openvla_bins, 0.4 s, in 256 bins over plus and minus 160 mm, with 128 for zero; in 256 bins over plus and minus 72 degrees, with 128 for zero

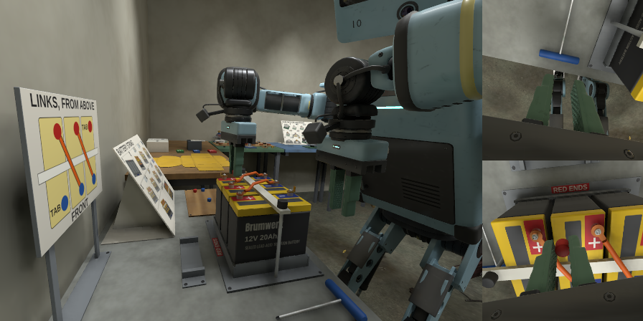R -14 24 568, -5 98 19, -41 -19 89, 16. L 180 80 402, -1 98 21, -29 -21 93, 22. Base. Camera 352, 5 -98 -19

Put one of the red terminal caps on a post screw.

138 139 103 128 128 128 0 128 128 128 128 128 128 51 128 128 128
